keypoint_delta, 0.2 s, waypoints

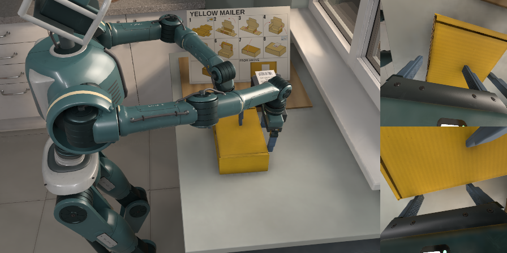R 213 986 1110, -11 99 7, -6 -7 100, 104. L 75 969 1167, 2 100 0, 100 -2 6, 98. Base. Camera 1056, -3 64 77, 100 5 0

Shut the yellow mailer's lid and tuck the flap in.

R500501495504499498503501498 L496507503499503498490498499 B500500500
